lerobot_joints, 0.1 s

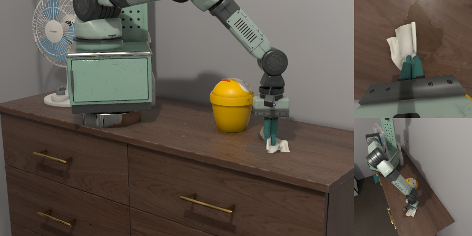R joints -37 73 31 77 131 -43 95, 329 438 14, 3 0 -100, -14 -99 0, 6. Camera 1851 3 511, -96 11 -27, 12 99 -1
{"j1.pos": -37.4, "j2.pos": 72.8, "j3.pos": 30.8, "j4.pos": 77.3, "j5.pos": 130.9, "j6.pos": -42.8, "j7.pos": 95.3, "grip.pos": 6}

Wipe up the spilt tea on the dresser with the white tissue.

{"j1.pos": -34.7, "j2.pos": 70.5, "j3.pos": 29.3, "j4.pos": 83.5, "j5.pos": 129.2, "j6.pos": -38.9, "j7.pos": 96.5, "grip.pos": 2}
